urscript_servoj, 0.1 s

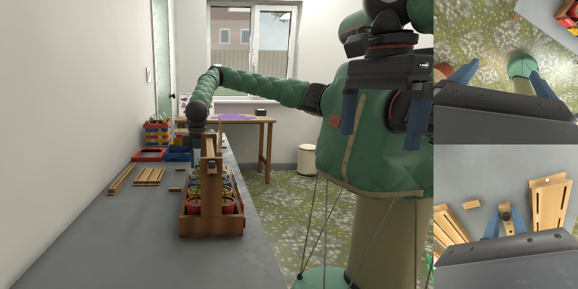R joints 112 53 -119 124 -86 73 -7, 629 -226 37, 0 0 -100, -97 26 0, 26. L joints 110 82 -83 135 -68 107 -124, 473 398 270, 0 0 -100, 0 -100 0, 110. Torso joints 530. Base. Camera 850 718 351, -29 -93 -23, -95 30 1
servoj([1.9478, 0.9228, -2.0847, 2.1690, -1.5054, 1.2738, -0.1302]) # right
rq_move(195) # right
servoj([1.9233, 1.4296, -1.4416, 2.3550, -1.1912, 1.8651, -2.1555]) # left
rq_move(0) # left
set_torso([0.530])
set_base([0.000, 0.000, 0.0000])

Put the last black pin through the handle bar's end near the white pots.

servoj([1.9478, 0.9215, -2.0843, 2.1683, -1.5043, 1.2749, -0.1299]) # right
rq_move(255) # right
set_base([0.000, 0.000, 0.0002])
